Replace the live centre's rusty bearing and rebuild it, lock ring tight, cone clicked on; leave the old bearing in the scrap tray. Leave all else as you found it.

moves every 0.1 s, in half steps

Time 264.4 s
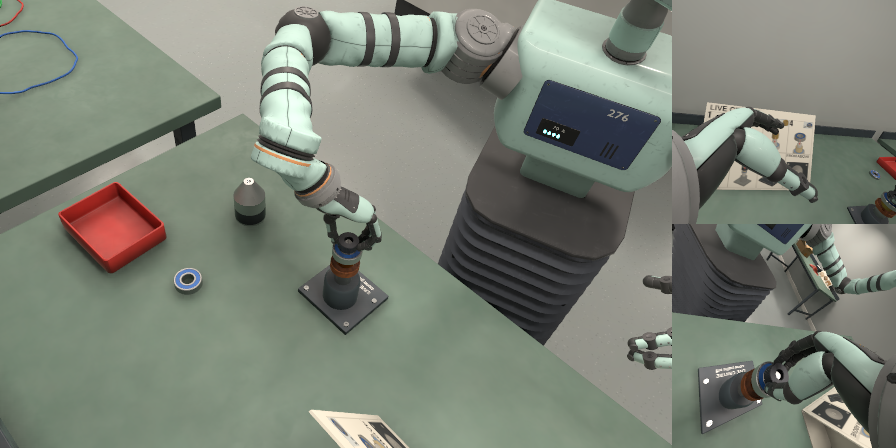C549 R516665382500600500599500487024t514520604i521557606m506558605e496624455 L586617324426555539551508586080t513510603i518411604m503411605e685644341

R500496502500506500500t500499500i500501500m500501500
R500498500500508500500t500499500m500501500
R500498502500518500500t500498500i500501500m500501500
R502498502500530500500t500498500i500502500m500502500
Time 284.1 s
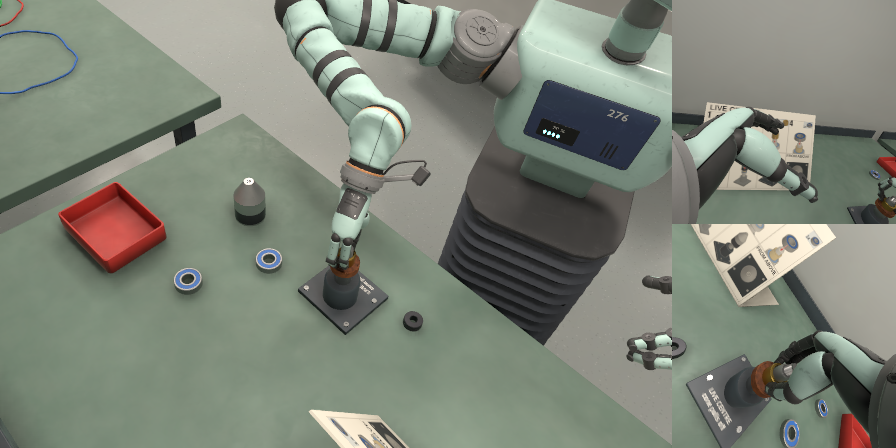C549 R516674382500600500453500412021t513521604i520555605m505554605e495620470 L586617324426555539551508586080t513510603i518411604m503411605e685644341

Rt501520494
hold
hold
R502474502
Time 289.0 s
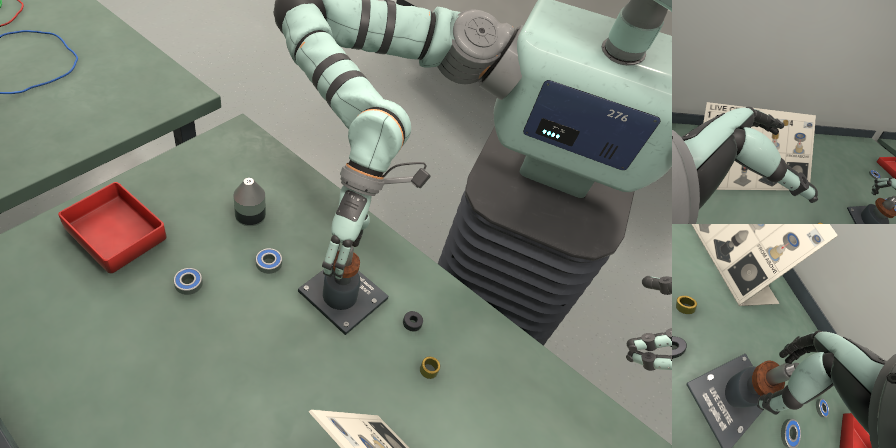C549 R516674382500600501453501412058t513504605i520575605m505574606e495622470 L586617324426555539551508586080t513510603i518411604m503411605e685644341

R502516502
hold
hold
hold
Rt500503500i500496500m500497499
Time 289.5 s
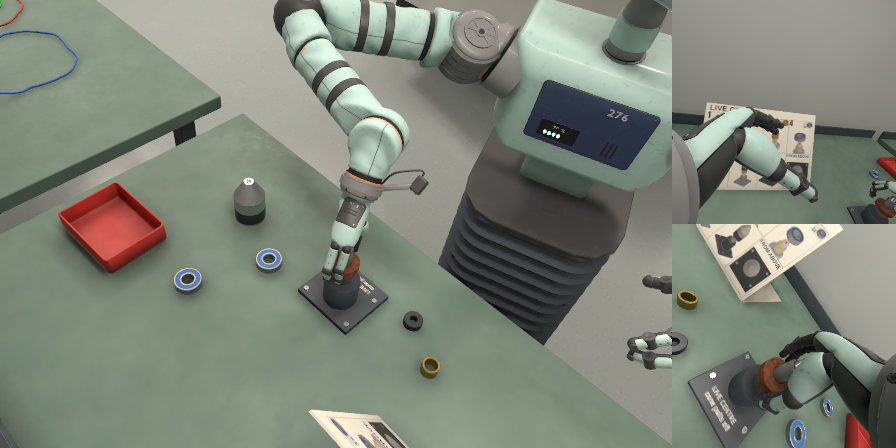C549 R516678382500600500453500412058t513504605i520575605m505574606e494623470 L586617324426555539551508586080t513510603i518411604m503411605e685644341

Rt500508500i500491500m500492499
Rt500501500i500499500m500497500
Rt500508500i500497500m500497500
Rt501516498i500492500m500493499
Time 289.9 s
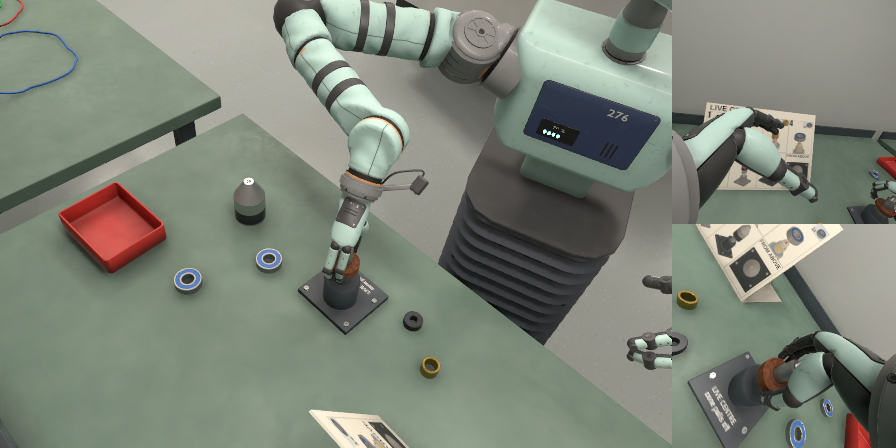C549 R516678382500600500453500412046t513510605i520569605m505569605e494623469 L586617324426555539551508586080t513510603i518411604m503411605e685644341

Rt502525496i499487499m500489498
Rt502523495i499489499m500490498
Rt502525494i499487498m499488497
hold
Rt501525494
hold
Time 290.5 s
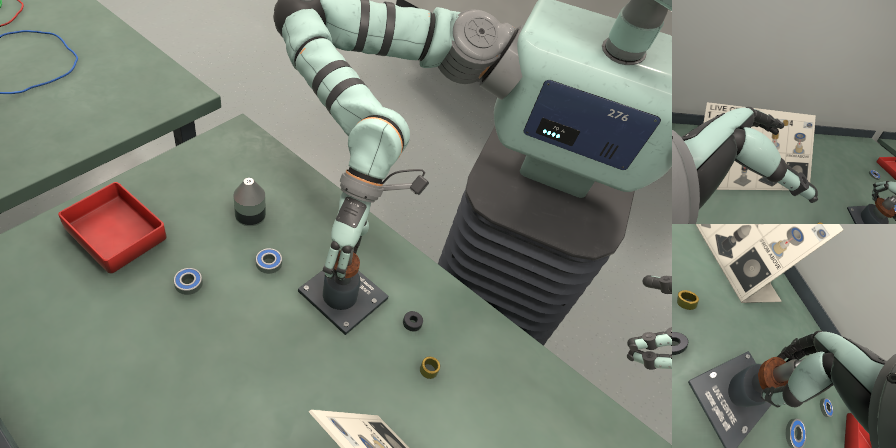C549 R516678382500600500453500412040t513513605i520565605m505565605e494623470 L586617324426555539551508586080t513510603i518411604m503411605e685644341

hold
R500474502
R500448502
R500430502
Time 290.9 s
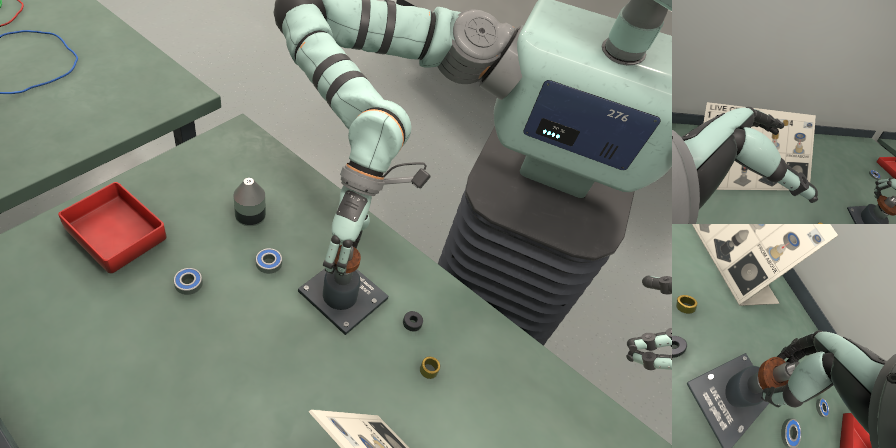C549 R516673382500600500453500412040t513513605i520565605m505565605e495621470 L586617324426555539551508586080t513510603i518411604m503411605e685644341

R498424502
R487426504500504500500
R469438510500508500500
R439472521500514500500
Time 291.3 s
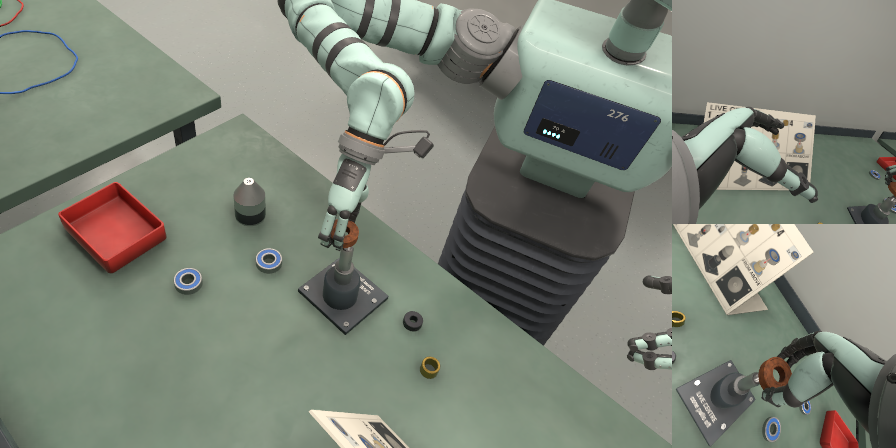C549 R514660383500600500451500413039t513513605i521565605m504565605e496615473 L586617324426555539551508586080t513510603i518411604m503411605e685644341

R414508530500520500500
R404526532498522500500
R404528532498522500500
R404528532500524502500
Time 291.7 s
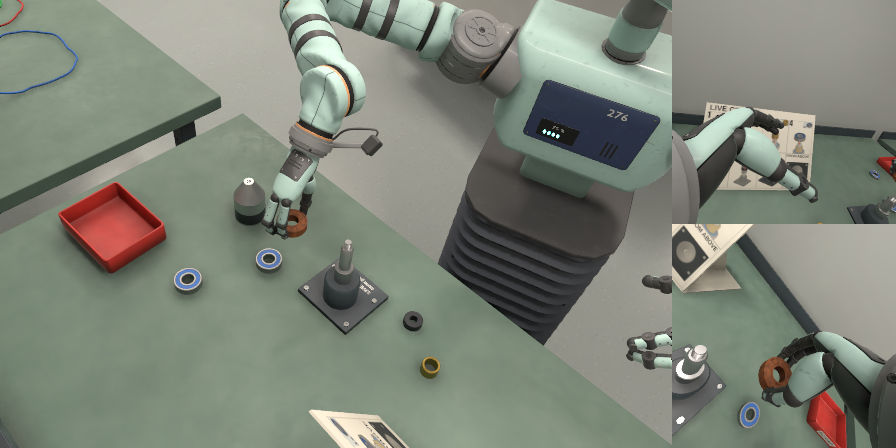C549 R492663389501600500437500422039t512513605i521565605m504565605e497615482 L586617324426555539551508586080t513510603i518411604m503411605e685644341

R404528532500524502500
R404528530500524502500
R404528530500524502500e500502500
R406528531500522500500e497508496
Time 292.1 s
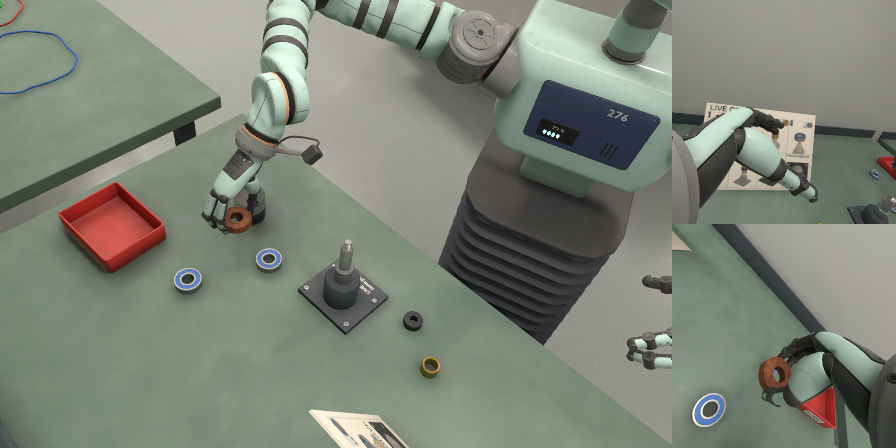C549 R470670396501600500424501435039t512513605i521565605m504565605e497616485 L586617324426555539551508586080t513510603i518411604m503411605e685644341

R404526532498522502500e494516491
R404528532498524502500e493516483
R406530531500524502500
R406528530500524502500t502524494i498488498m501490498
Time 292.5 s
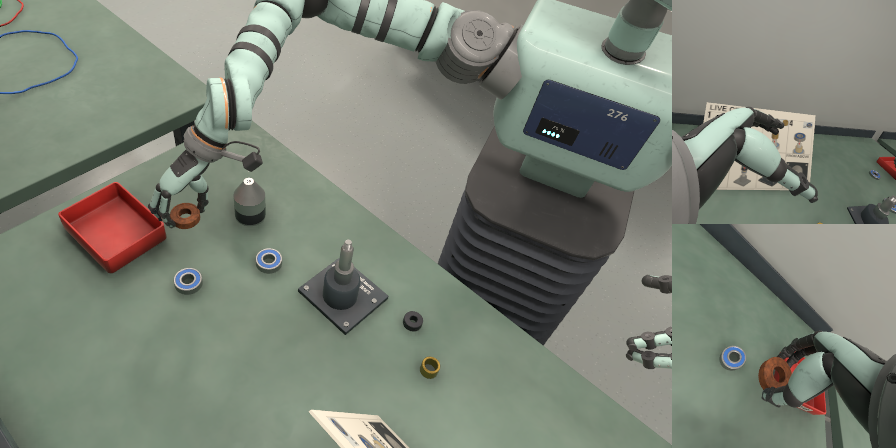C549 R448677403501600500414501449039t512513605i521565605m504565605e496619483 L586617324426555539551508586080t513510603i518411604m503411605e685644341

R406528530500524502500
R406528530500522502500
R407530527498522502500
R417540525498520502500
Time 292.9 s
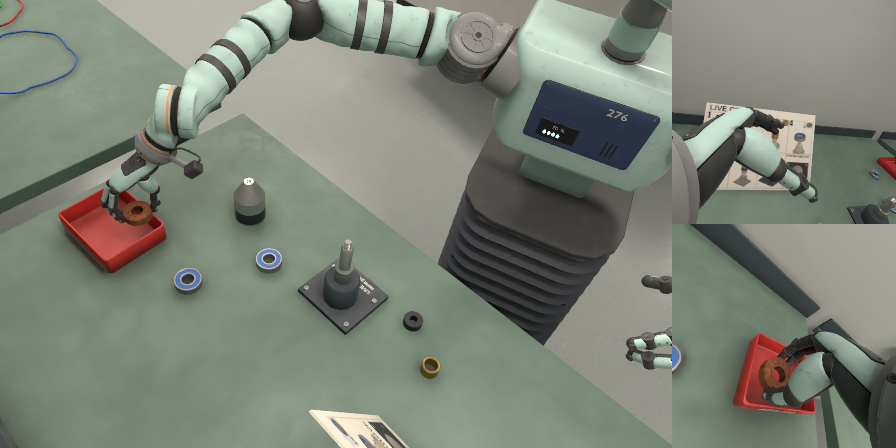C549 R426685409501600500406501465040t512513605i520565605m505566605e494626475 L586617324426555539551508586080t513510603i518411604m503411605e685644341

R433550522501518504500t502523495
R464552513501510504500
R492548501
R504536497t502522495i498488498
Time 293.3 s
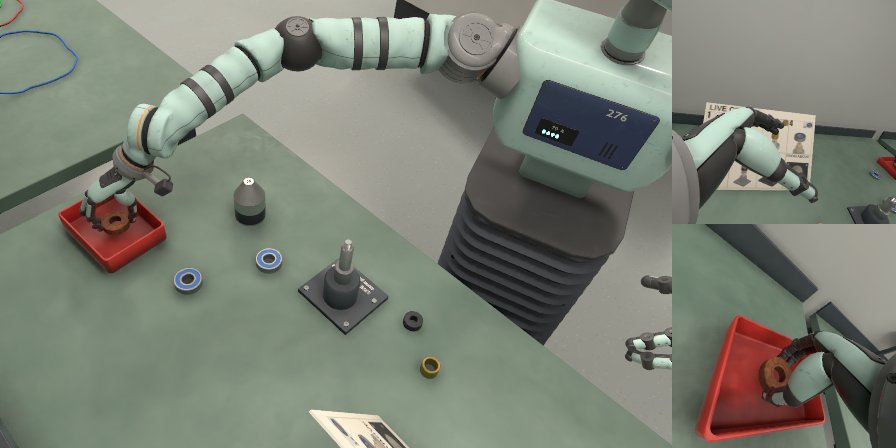C549 R417697412501600500404501472040t512513605i520565605m505566605e494635467 L586617324426555539551508586080t513510603i518411604m503411605e685644341

R504522499i498489498
R504508501t502521495
Rt502522495
hold
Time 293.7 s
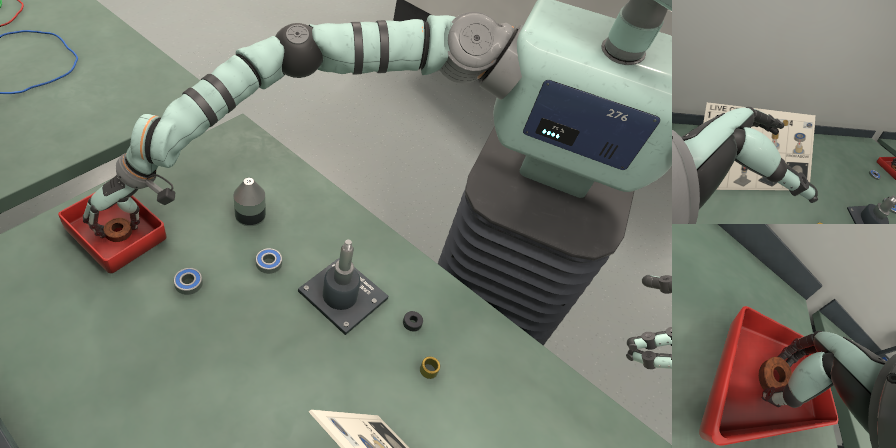C549 R417700412500600500404500472040t512513605i520566605m505566605e494637466 L586617324426555539551508586080t513510603i518411604m503411605e685644341

Rt502524494i498487498m500488497
Rt502519497i499490499m500491498
Rt501506499i500497499m500497499
R504498499500498500500t500499500i500501500m500501500
R504496499500496500500t500499500i500501500m500501500
R504492501500496500500t500499500i500502500m500502500
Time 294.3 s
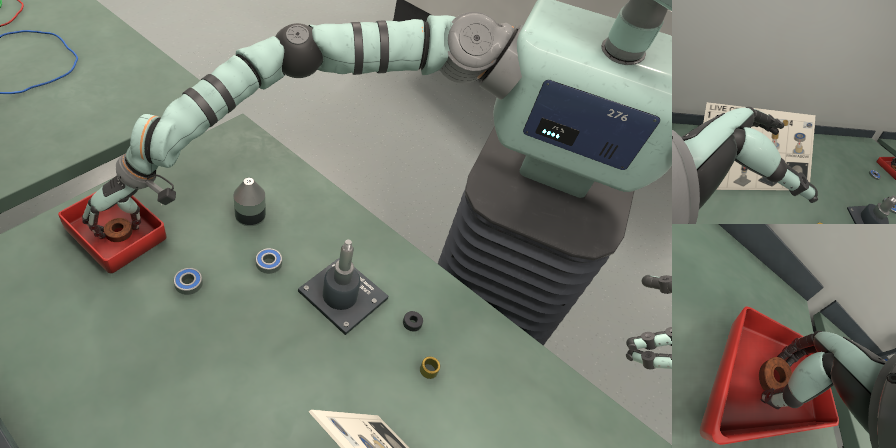C549 R417700412500600500404500471044t512511605i520567606m505568605e494637466 L586617324426555539551508586080t513510603i518411604m503411605e685644341

R504476501500496500500t500498500i500502500m500502500
R506454499500494500500t500494500i500505500m500505500
R522438488500488500500t500492500i500507500m500507500
R544434474500482500500t500495500i500505500m500505500
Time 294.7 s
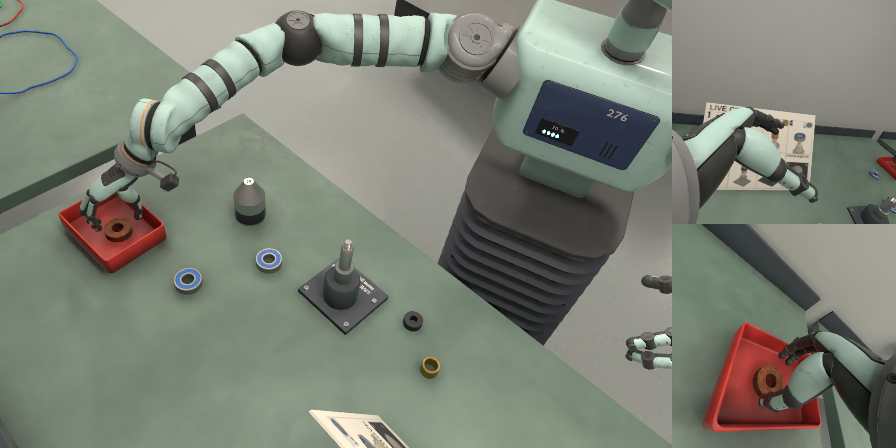C549 R420691410500600500407500464056t512505605i520573606m505574605e494633469 L586617324426555539551508586080t513510603i518411604m503411605e685644341

R561450458500480500500e501466516
R574470448500480500500e501474508
R579480445500480498500
R579484445500478498500
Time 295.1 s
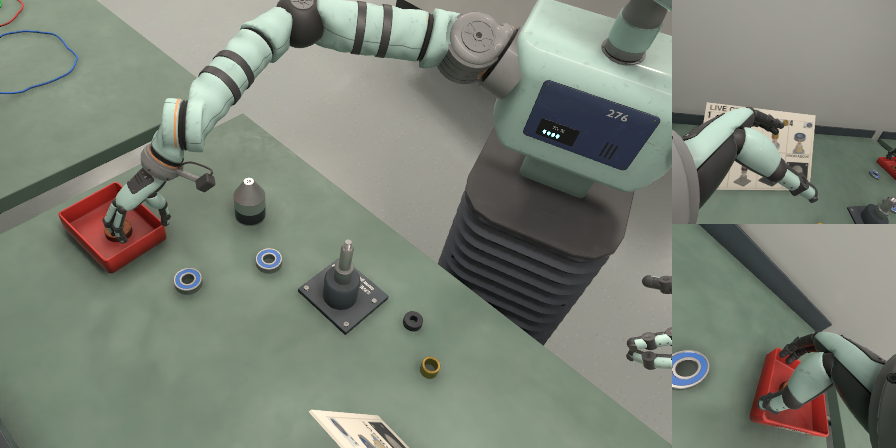C549 R435685399500600500413500450058t512504605i520574606m505575605e494627473 L586617324426555539551508586080t513510603i518411604m503411605e685644341

R581486444500478498500
R580490447500480498500
R565518456500484498500
R549546467500488500500
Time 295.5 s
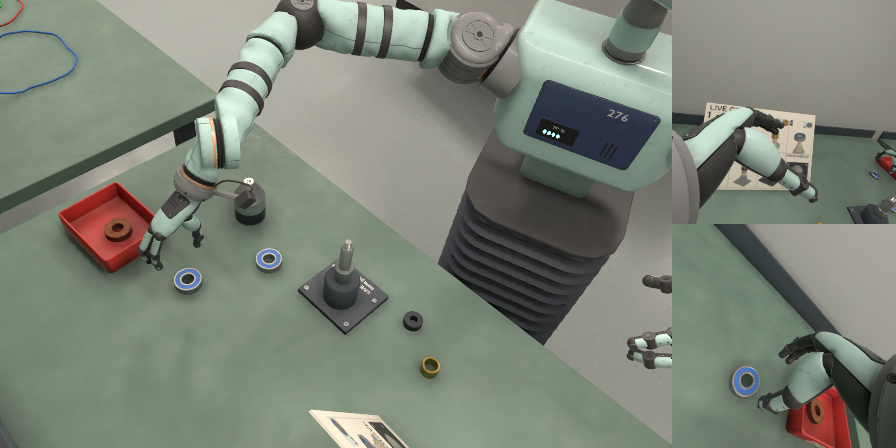C549 R449685389500600500420500440058t512504605i520574606m505575605e494627472 L586617324426555539551508586080t513510603i518411604m503411605e685644341

R527548483
R509534494
R502518502
hold
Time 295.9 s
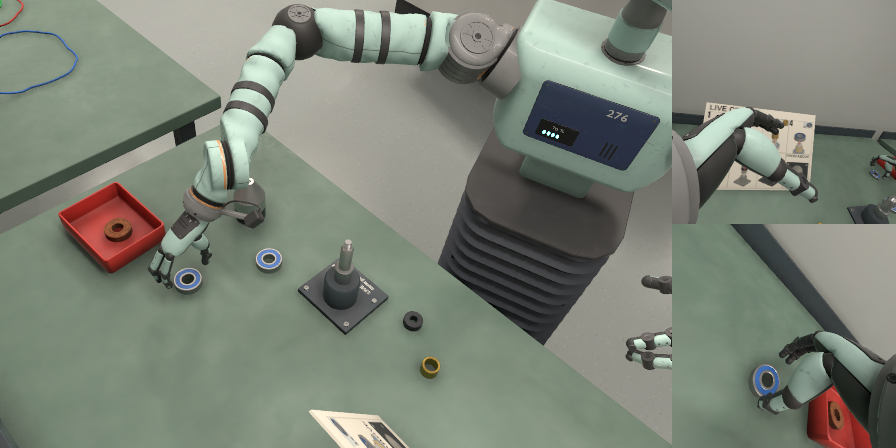C549 R452694387500600500422500438058t512504605i520574606m505575605e494630470 L586617324426555539551508586080t513510603i518411604m503411605e685644341

R504498501500498500500
hold
hold
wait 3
R504494501
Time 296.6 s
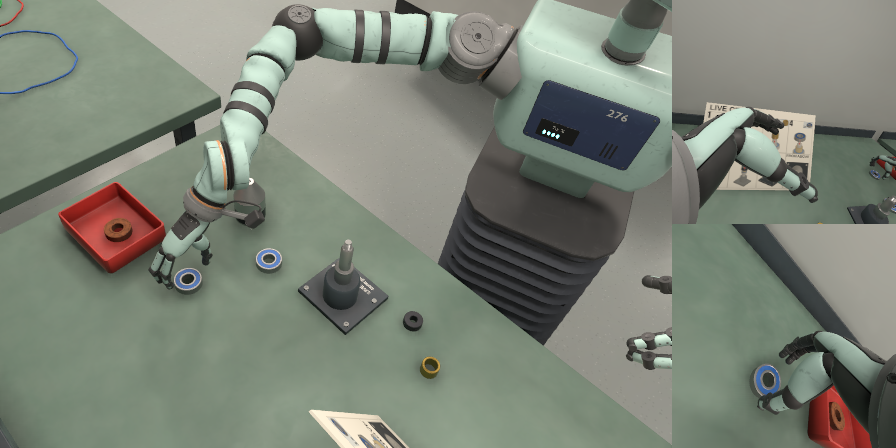C549 R452694386500600500422500437058t512504605i520574606m505575605e494631470 L586617324426555539551508586080t513510603i518411604m503411605e685644341

hold
hold
hold
R500510502
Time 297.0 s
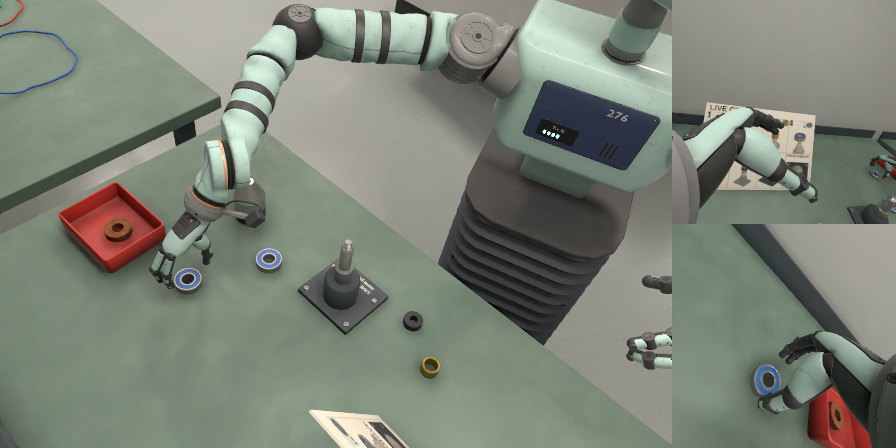C549 R452694386500600500422500437058t512504605i520574606m505575605e494631470 L586617324426555539551508586080t513510603i518411604m503411605e685644341

R498524502
R498528500
R500522502
R502510502
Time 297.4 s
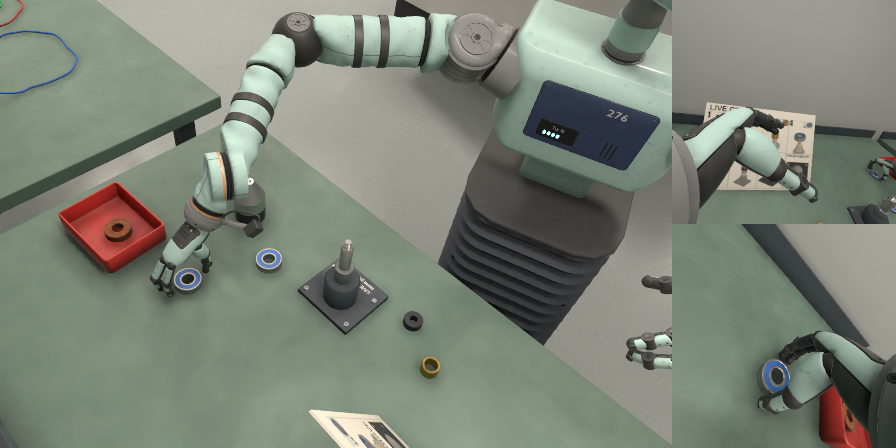C549 R452701386500600500422500437058t512504605i520574606m505575605e494633469 L586617324426555539551508586080t513510603i518411604m503411605e685644341

hold
hold
Rt500502500i500498500m500497500
R502498502t500508500i500492500m500492500
Rt500512500i500489500m500489500
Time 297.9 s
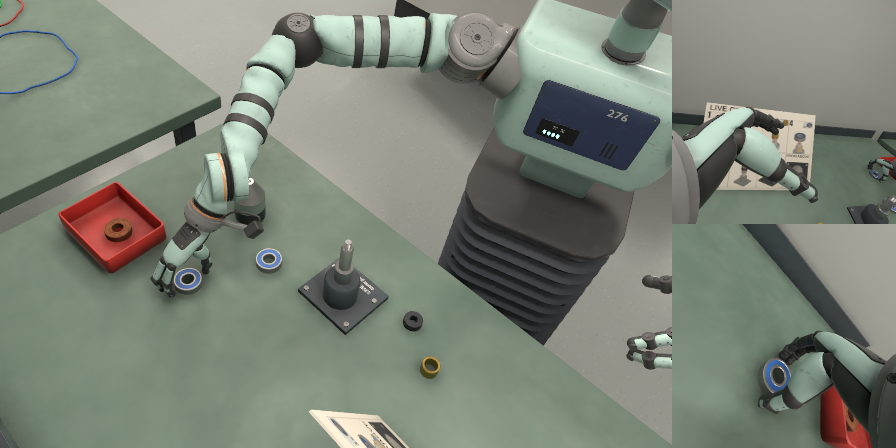C549 R452701386500600500422500437053t512506605i520572606m505571605e494634468 L586617324426555539551508586080t513510603i518411604m503411605e685644341

Rt500503500i500499500m500499500
Rt501510499i499497500m500496499
Rt501519497i499493499m500492498
Rt502523495i499489498m500488497
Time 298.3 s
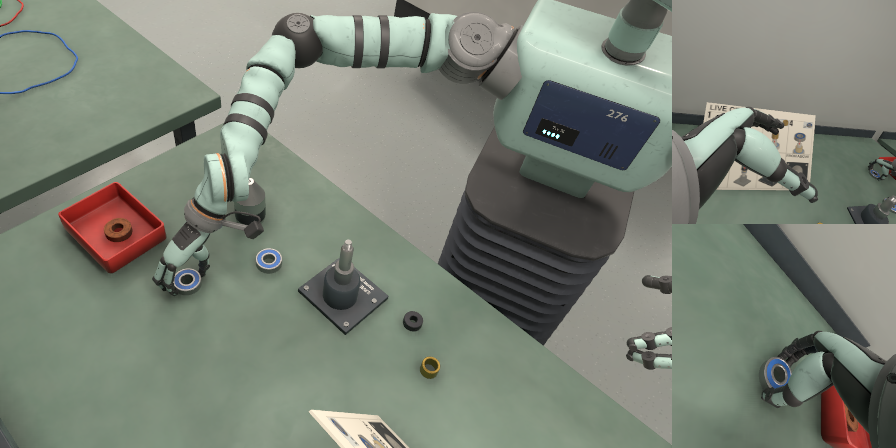C549 R452701386500600500422500437042t513513605i520567606m505567605e494634468 L586617324426555539551508586080t513510603i518411604m503411605e685644341

hold
Rt501524494i499486498m500485497
hold
hold
R504474501498496500500
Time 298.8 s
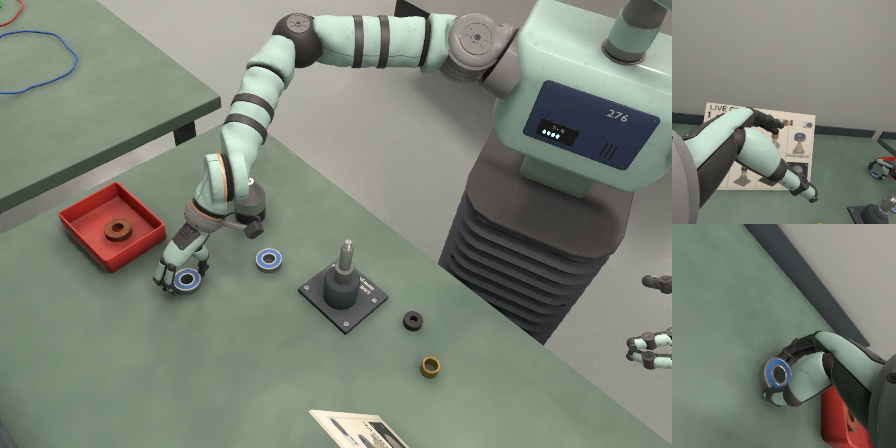C549 R452701386500600500422500437040t513514605i520565605m505566605e494634468 L586617324426555539551508586080t513510603i518411604m503411605e685644341

R508450501498492500500
R522430500500488500500
R542418498500484500500t502524494i499489498m499488496e503456518
R565426498500484500500t502523494
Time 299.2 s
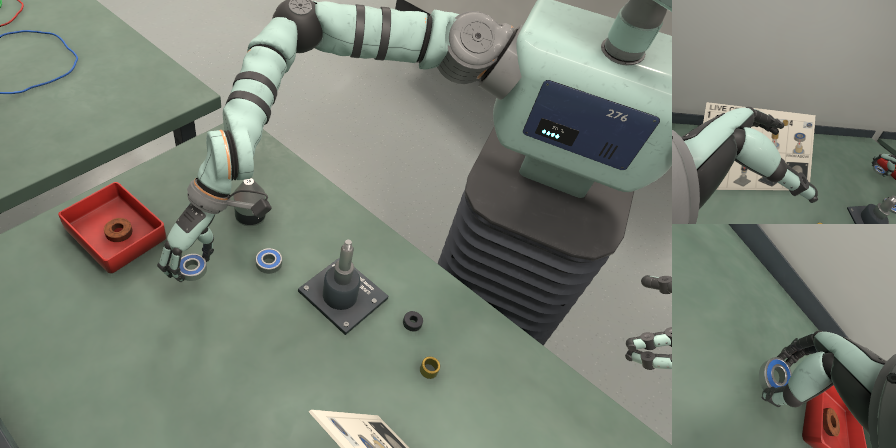C549 R456688386500600500428499430040t512513605i520565605m505566606e494627473 L586617324426555539551508586080t513510603i518411604m503411605e685644341

R581438497502486500500t502522495i499490498m500488497
R588448494502488498500
R590450494500488498500t502524494i499489498m500488497
R590450494500486498500
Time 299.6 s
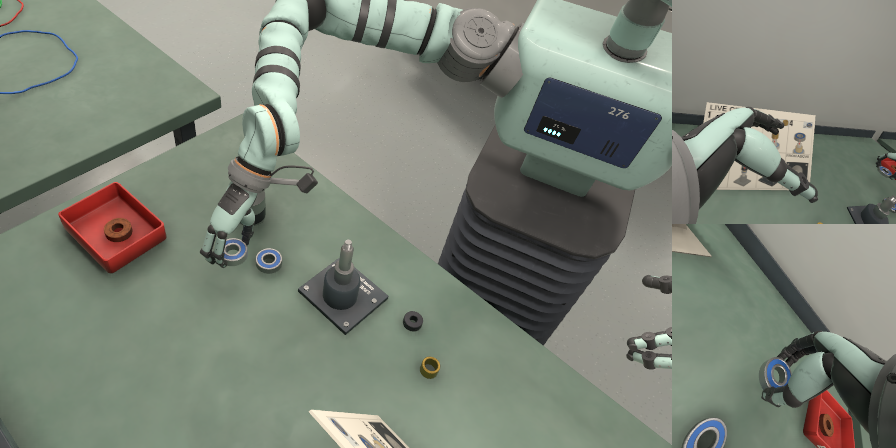C549 R474676385500600500436499424040t513513604i520565605m505566605e495620477 L586617324426555539551508585080t513510603i518411604m503411605e685644341

R591448496500486498500
R591450496502488500500
R590450494502488500500
R590450494500486498500
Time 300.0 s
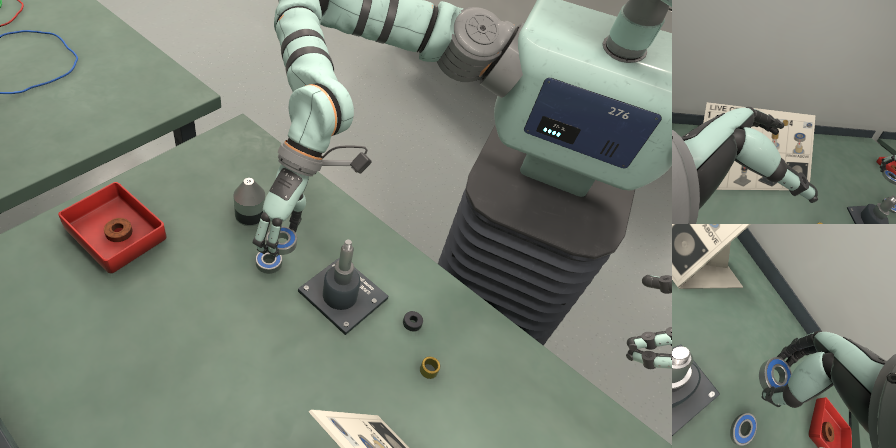C549 R494666384499600500443500418040t513513604i520565605m505566605e496617477 L586617324426555539551508585080t513510603i518411604m503411605e685644341

R590450494500486498500
R591454496502488498500
R585464497502488500500
R558492497500492500500
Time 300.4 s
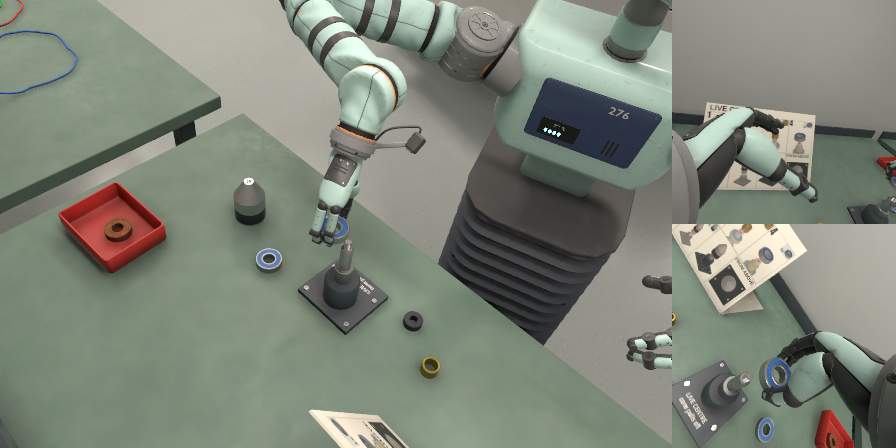C549 R510658383500600500450500413040t513513604i520565605m505566605e496614473 L586617324426555539551508586080t513510603i518411604m503411605e685644341

R530516499500496498500
R512514500
hold
hold
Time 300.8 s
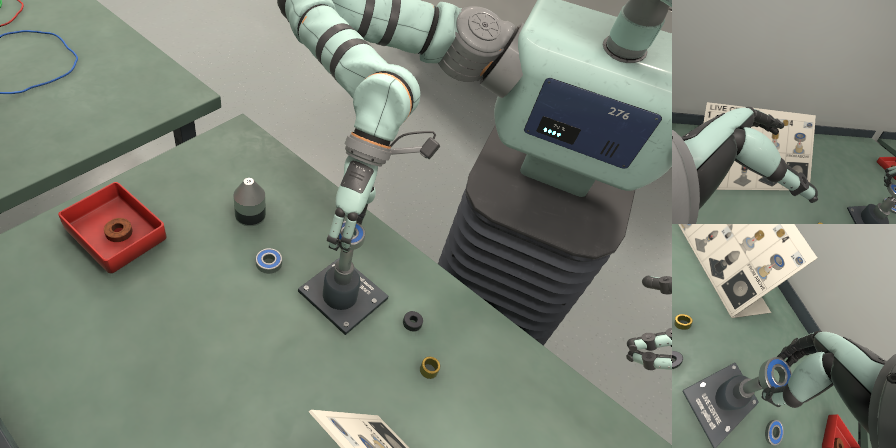C549 R516660382500600500453500412040t513513604i520565605m505566605e496615471 L586617324426555539551508586080t513510603i518411604m503411605e685644341

hold
R503512504
R503526506
R503532504
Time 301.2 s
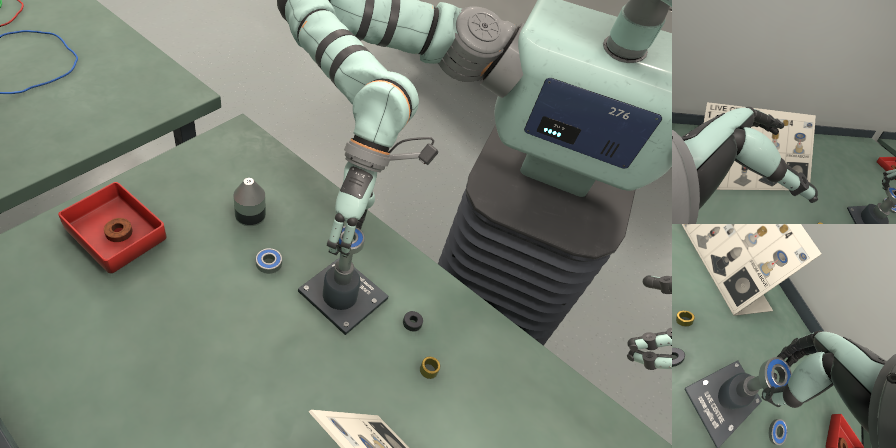C549 R517663382500600500453500412040t513513604i520565605m505566605e496616471 L586617324426555539551508586080t513510603i518411604m503411605e685644341

R503532504
R502532502
R502532502
R502532502
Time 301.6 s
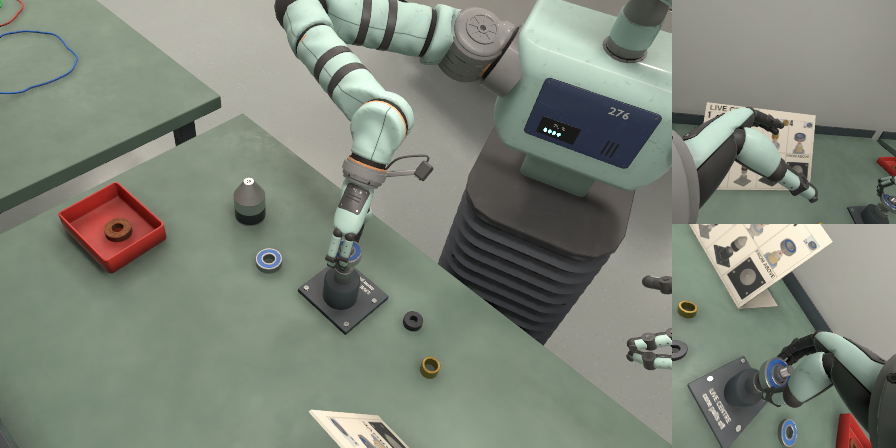C549 R517672382500600500453500412040t513513604i520565605m505566605e495619471 L586617324426555539551508586080t513510603i518411604m503411605e685644341

R502530502e497510494
R502526502
R502518502
R502506502
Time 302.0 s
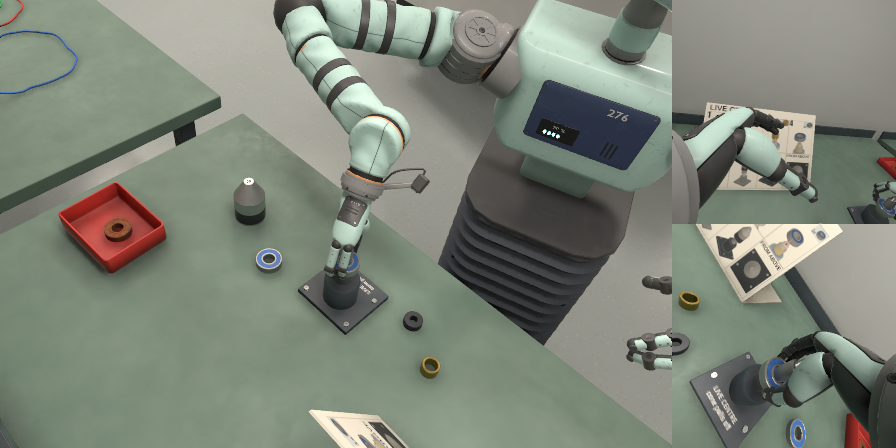C549 R517678382500600500453500412040t513513604i520565605m505566605e495622470 L586617323426555539551508586080t513510603i518411604m503411605e685644341

hold
hold
hold
hold
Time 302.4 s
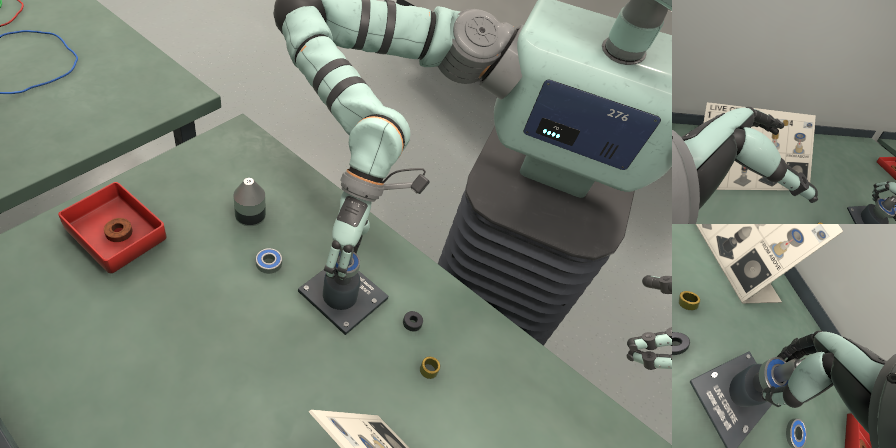C549 R517678382500600500453500412040t513513604i520565605m505566605e495622470 L586617324426555539551508586080t513510603i518411604m503411605e685644341

hold
R502498502500498500500t500512498i499494499m500493498
R500498502500496500500t501500500i500499500m500499500
R501496504500496500500t500499500i500501500m500501500
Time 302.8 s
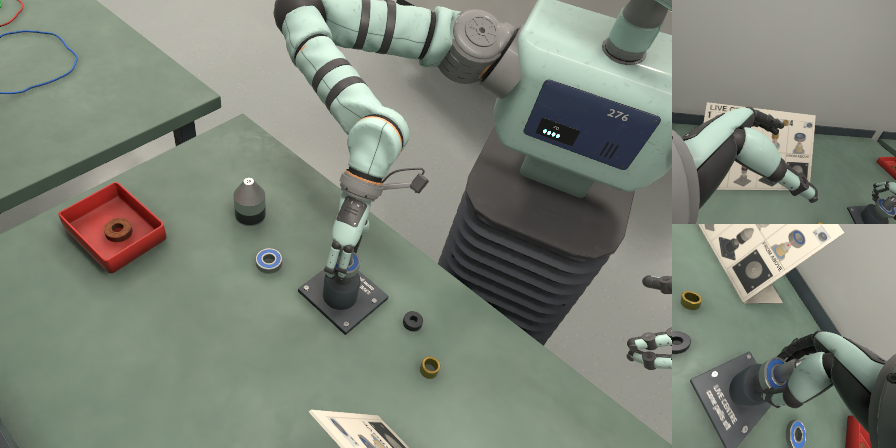C549 R517678382500600500455500411042t513512604i520566605m505567605e495622470 L586617324426555539551508586080t513510603i518411604m503411605e685644341

R503492504t500499500i500502500m500502500
R502472502t500499500i500502500m500502500
R502446502t500498500i500502500m500502500
R502418502500502500500t500493500i500507500m500506500
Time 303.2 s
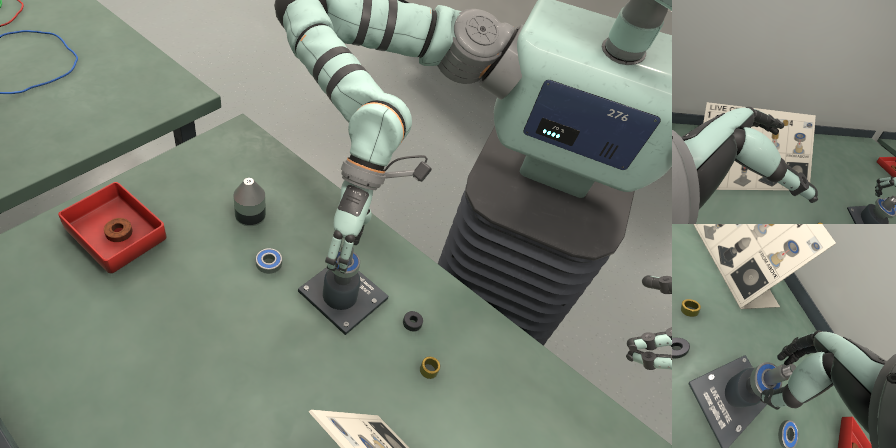C549 R517670383500600500455500411047t513510604i520569605m505570605e495619471 L586617324426555539551508586080t513510603i518411604m503411605e685644341

R508408497i500505500m500505500
R531442472500494500500t500496500
R556490449500484500500
R568524437500480500500
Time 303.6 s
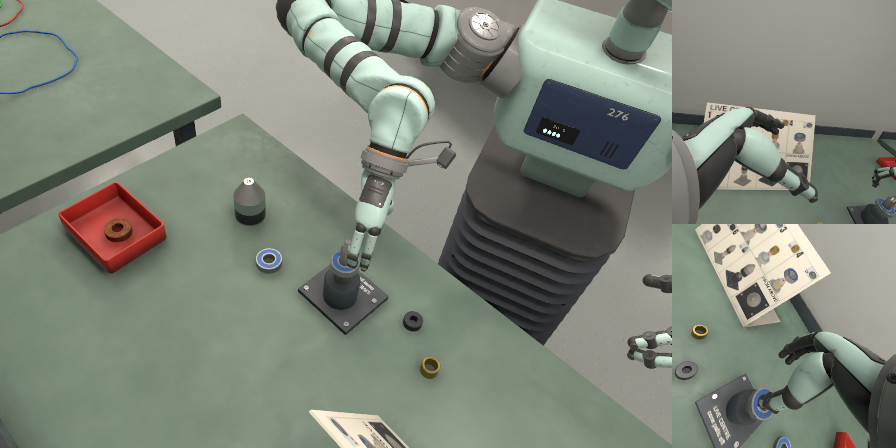C549 R525662375500600500462501408056t513505605i520573605m505574605e496617463 L586617324426555539551508586080t513510603i518411604m503411605e685644341

R571540434500478500500
R572546436498478500500
R572546438498478500500
R572548438498478500500e526540418
